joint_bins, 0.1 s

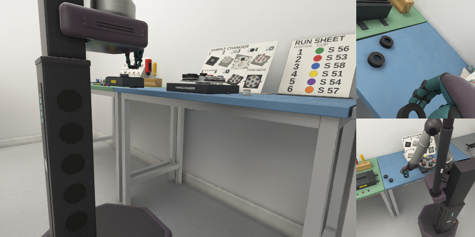R joints -78 26 -16 132 73 -18 -33, 283 313 943, 0 0 -100, 92 38 0, 38, tips 15 20 124, 23 72 125, 6 73 126, -10 43 56, -22 42 51. Torso joints 740. Base. Camera -217 -698 861, 62 77 -17, 78 -62 3

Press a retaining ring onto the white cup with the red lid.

149 128 132 127 105 131 138 61 128 128 128 128 128 128 128 128 128 128 128 128 128 128 128 128 128 128 128
